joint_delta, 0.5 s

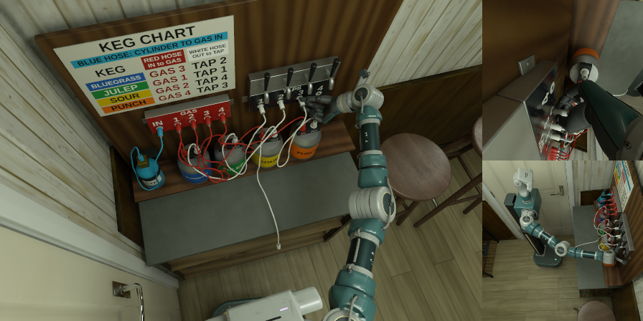R joints 77 32 -43 33 -89 84 -73, 761 -244 1120, 42 90 -16, 0 -17 -99, 9, tips 14 32 124, 23 55 125, 6 57 125, -10 43 56, -22 42 51. Torso joints 758. Base. Camera 129 40 2057, 42 -5 -91, -11 -99 0

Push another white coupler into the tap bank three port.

R504494499490498498497491t500499500i500501500m500500500r500499500l501500501 B500500500
